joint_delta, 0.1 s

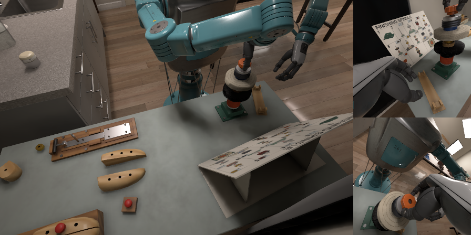R joints 106 15 -72 68 125 -105 -79, 483 -50 265, -1 1 -100, -81 59 1, 23, tips 15 20 125, 15 74 125, 6 43 74. L joints 102 66 -99 119 89 -37 35, 482 161 131, -20 -41 -89, -90 44 0, 33, tips 15 -23 124, 23 -71 125, 7 -71 125. Torso joints 209. Base. Camera 865 -467 661, -56 22 -80, 43 90 -5

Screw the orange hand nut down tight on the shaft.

R498518501525495528542484t501510498i501488498m500500498 L500500500500499500501501t501499500i500500500m500499500 B500500500
